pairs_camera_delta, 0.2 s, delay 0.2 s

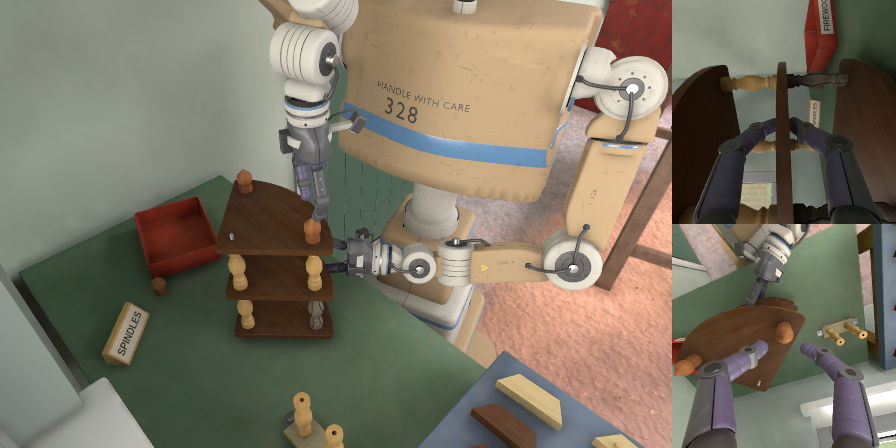R -39 -33 749, 0 75 66, 36 61 -70, 37, tips 0 -27 146, 0 27 147. L -75 57 946, -100 -7 7, -1 76 65, 6, tips 0 11 145, 0 -11 146. Base. Camera 802, 0 -75 -66

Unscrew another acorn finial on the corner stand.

R: position x=+0 y=+12 z=+11 grip=+1 thumb thumb_x=+0 thumb_y=+0 thumb_z=+0 index index_x=+0 index_y=+0 index_z=+0 | L: position x=+0 y=+0 z=+0 grip=-6 thumb thumb_x=+0 thumb_y=-21 thumb_z=-11 index index_x=+0 index_y=+33 index_z=-20 | base forward=+0 left=+0 turn_left=+0.0
